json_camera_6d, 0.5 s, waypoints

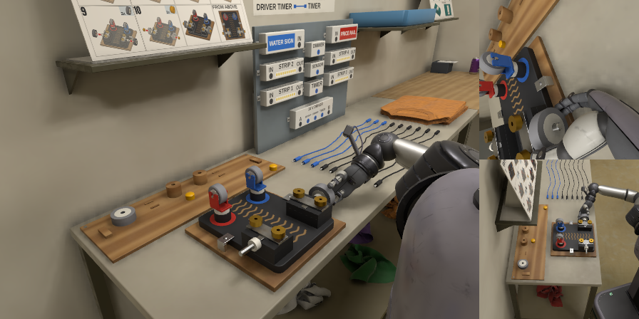R 189 81 730, -70 32 -63, -31 67 68, 62, tips 12 1 105, 20 76 105, 5 76 105, -9 34 50. Base. Camera 426, -5 -91 -40
{"arm": {"position": [0.189, 0.081, 0.730], "rotation": [-0.639, -0.675, 0.370, -0.309, 0.665, 0.680], "gripper": 0.062, "thumb": [0.012, 0.001, 0.105], "index": [0.020, 0.076, 0.105], "middle": [0.005, 0.076, 0.105], "ring": [-0.009, 0.034, 0.050]}, "base": [0.000, 0.000, 0.000]}

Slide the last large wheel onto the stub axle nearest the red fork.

{"arm": {"position": [0.177, 0.050, 0.764], "rotation": [-0.692, -0.686, 0.224, -0.339, 0.584, 0.738], "gripper": 0.062, "thumb": [0.013, 0.002, 0.105], "index": [0.020, 0.076, 0.105], "middle": [0.005, 0.077, 0.105], "ring": [-0.008, 0.034, 0.055]}, "base": [0.000, 0.000, 0.000]}
